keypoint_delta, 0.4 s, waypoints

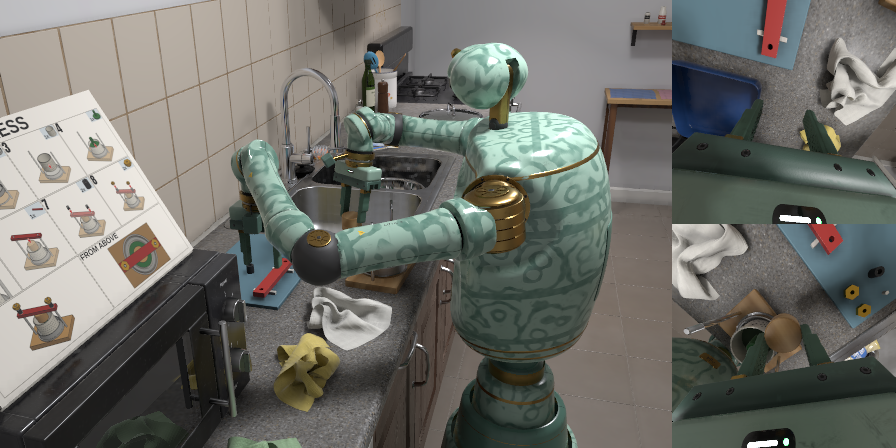R 19 581 1422, -14 98 -12, -69 -1 73, 46. L -173 585 1202, -1 100 0, 95 1 -30, 57. Base. Camera 726, -1 39 92, 100 4 0

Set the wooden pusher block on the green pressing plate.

R564505473494500506508501492 L500500500 B500500500
